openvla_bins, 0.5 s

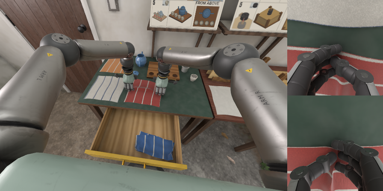R 119 -25 757, 0 64 77, -18 76 -63, 1, tips 0 -6 142, 23 3 143, 0 13 146, -23 4 144. L -99 -55 782, -1 63 77, 17 -76 63, 0, tips 0 -1 143, 23 2 145, 0 -12 146, -23 0 145. Base. Camera 1374, 0 -62 -78

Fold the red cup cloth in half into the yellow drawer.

128 128 128 128 128 128 0 128 128 128 128 128 128 128 128 128 128 128 128 128 126 125 128 128 128 0 128 116 118 128 135 124 128 136 124 128 135 124 128 128 128
